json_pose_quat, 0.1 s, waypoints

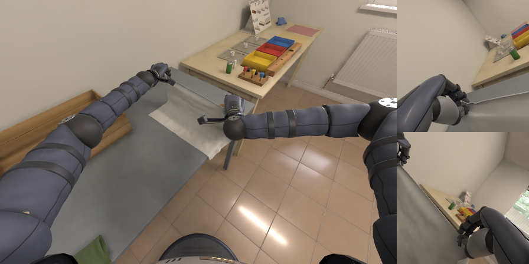R 622 -121 162, 55 -8 -83, 82 -12 56, 0, tips 16 46 121, 21 58 125, 4 56 124, -12 54 122, -27 56 109. L 865 161 163, 55 -10 -83, -81 15 -56, 0, tips 16 -44 123, 21 -56 125, 4 -55 124, -13 -51 122, -28 -53 109. Base. Head 0 50. Camera 127 0 604, 64 0 -77, 0 -100 0
{"right": {"position": [0.622, -0.121, 0.162], "rotation": [0.221, 0.724, 0.625, 0.190], "gripper": 0.000, "thumb": [0.016, 0.046, 0.121], "index": [0.021, 0.058, 0.125], "middle": [0.004, 0.056, 0.124], "ring": [-0.012, 0.054, 0.122], "little": [-0.027, 0.056, 0.109]}, "left": {"position": [0.865, 0.161, 0.163], "rotation": [0.188, -0.610, 0.736, -0.226], "gripper": 0.000, "thumb": [0.016, -0.044, 0.123], "index": [0.021, -0.056, 0.125], "middle": [0.004, -0.055, 0.124], "ring": [-0.013, -0.051, 0.122], "little": [-0.028, -0.053, 0.109]}, "base": [0.000, 0.000, 0.000], "head": [0.001, 0.873]}

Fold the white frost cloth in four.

{"right": {"position": [0.622, -0.122, 0.162], "rotation": [0.221, 0.725, 0.624, 0.189], "thumb": [0.017, 0.052, 0.118], "index": [0.021, 0.051, 0.122], "middle": [0.004, 0.055, 0.123], "ring": [-0.012, 0.055, 0.122], "little": [-0.027, 0.057, 0.109]}, "left": {"position": [0.865, 0.162, 0.163], "rotation": [0.186, -0.606, 0.740, -0.226], "thumb": [0.017, -0.054, 0.118], "index": [0.021, -0.048, 0.122], "middle": [0.004, -0.052, 0.123], "ring": [-0.013, -0.052, 0.122]}, "base": [0.000, 0.000, 0.001], "head": [0.001, 0.877]}
